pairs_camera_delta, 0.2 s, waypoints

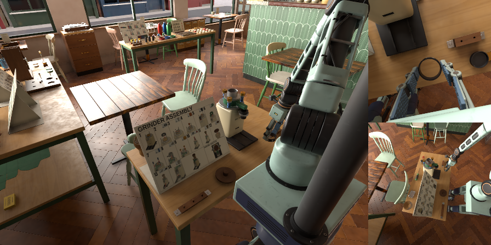R 434 57 1032, -6 74 67, 82 -35 46, 59. Base. Camera 734, -3 -82 -57

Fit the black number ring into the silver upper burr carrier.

position x=-19 y=-45 z=-15 rotation rx=-0.2 ry=-0.1 rz=+0.1 grip=-10 | base forward=+0 left=+0 turn_left=+0.0
